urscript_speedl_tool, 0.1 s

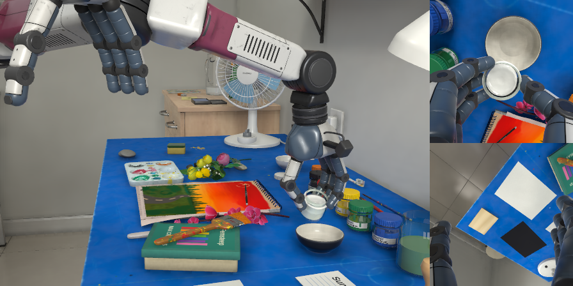R -148 40 494, 0 100 0, 56 0 83, 126, tips 0 -75 145, 23 74 147, 0 74 147, -23 74 147. L 184 267 781, 13 99 9, -92 15 -36, 37, tips 0 28 145, 23 -17 146, 0 -26 146, -23 -20 147. Camera 351, 0 21 98, 100 -1 0

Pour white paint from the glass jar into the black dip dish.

speedl(in_tool([0.000, -0.001, 0.000, 0.00, 0.00, 0.00]), a=5) # right
rq_move(0) # right
set_thumb([0.000, 0.000, 0.000]) # right
set_index([0.000, 0.000, 0.000]) # right
set_middle([0.000, 0.000, 0.000]) # right
set_ring([0.000, 0.000, 0.000]) # right
speedl(in_tool([0.000, 0.004, -0.002, 0.11, -0.57, 0.04]), a=5) # left
rq_move(211) # left
set_thumb([0.000, 0.000, 0.000]) # left
set_index([0.000, 0.000, 0.000]) # left
set_middle([0.000, 0.000, 0.000]) # left
set_ring([0.000, 0.000, 0.000]) # left
